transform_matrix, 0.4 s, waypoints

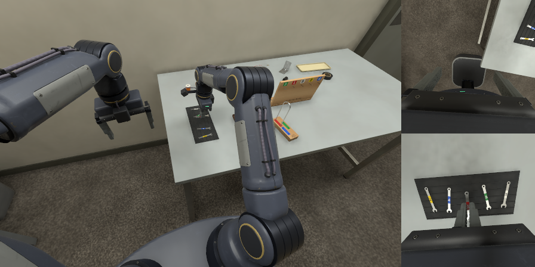R 618 -254 54, 1 5 -100, 99 -11 0, 5. L 443 46 265, 0 0 -100, 0 -100 0, 110. Base. Camera 45 -27 680, 58 -22 -78, -35 -94 0
right matrix: 0.109 0.994 0.010 0.618 0.993 -0.110 0.046 -0.254 0.047 0.005 -0.999 0.054; gripper: 0.005
left matrix: 1.000 0.000 -0.002 0.443 0.000 -1.000 0.001 0.046 -0.002 -0.001 -1.000 0.265; gripper: 0.110
base: 0.000 0.000 0.000

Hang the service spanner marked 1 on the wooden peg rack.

right matrix: 0.404 0.902 0.150 0.607 0.852 -0.431 0.296 -0.341 0.332 0.008 -0.943 0.138; gripper: 0.000
left matrix: 1.000 0.000 -0.001 0.443 0.000 -1.000 0.001 0.045 -0.001 -0.001 -1.000 0.265
